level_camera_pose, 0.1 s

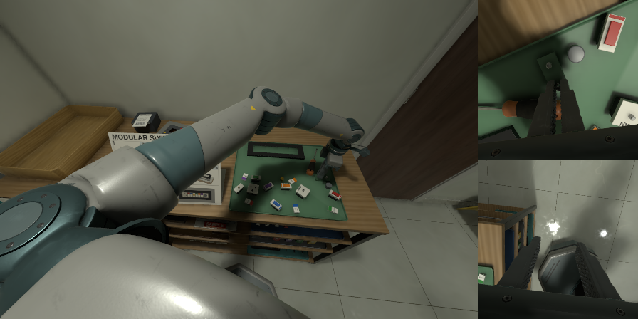R 601 425 8, 0 100 0, -12 -1 -99, 55. L 374 631 437, 0 100 0, -34 0 -94, 8. Base. Head 27 50. Camera 668, 0 77 64, 100 0 0
R650606252500600500488499401055 L593658359500600500466500406008 B500500500 E500500

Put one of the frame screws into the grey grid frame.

L588645362500600500481500402000
